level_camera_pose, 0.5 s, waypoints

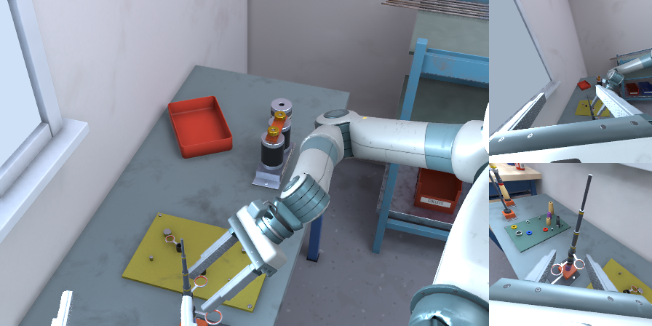R -81 948 696, -73 60 -32, -41 -1 91, 72. L -138 616 425, -10 17 98, 98 17 7, 128. Base. Camera 1097, 0 67 74, 100 0 0
R480737424427560468459499591072 L465654356490517598598517507128 B500500500

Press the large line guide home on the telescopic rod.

R487737415427560467459500591072
